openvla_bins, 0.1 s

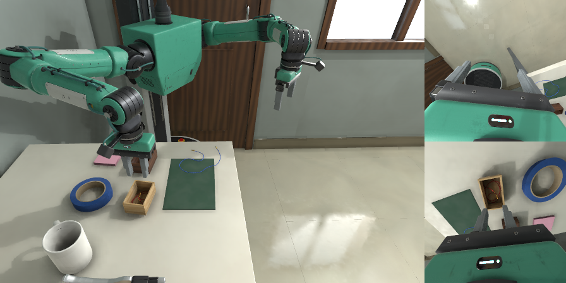R -206 83 722, -1 80 60, -99 -9 10, 33. L 262 -152 955, -1 80 60, -57 49 -66, 110. Camera 600, 1 -80 -60

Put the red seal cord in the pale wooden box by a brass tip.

128 118 121 128 128 129 93 128 128 128 128 128 128 255
